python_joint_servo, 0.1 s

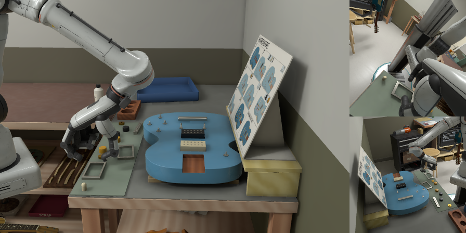R joints 43 14 109 -43 114 136, 296 -273 45, 0 0 -100, -82 57 0, 32, tips 22 30 159, 22 104 161, 9 62 105, -14 57 94, -30 55 85. Torso joints 429. Base. Camera -5 -1145 512, 52 78 -35, 83 -56 0
arm.servo_j([0.747, 0.243, 1.911, -0.745, 1.993, 2.369])
arm.gripper.move(0.032)
arm.move_thumb(0.022, 0.030, 0.159)
arm.move_index(0.022, 0.104, 0.161)
arm.move_middle(0.009, 0.062, 0.105)
arm.move_ring(-0.014, 0.057, 0.094)
arm.move_little(-0.030, 0.055, 0.085)
torso.move(0.429)
base.move(0.000, 0.000, 0.000)

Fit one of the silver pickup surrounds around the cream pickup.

arm.servo_j([0.746, 0.247, 1.914, -0.739, 1.983, 2.376])
arm.move_thumb(0.023, 0.030, 0.159)
arm.move_index(0.022, 0.103, 0.160)
arm.move_ring(-0.014, 0.058, 0.093)
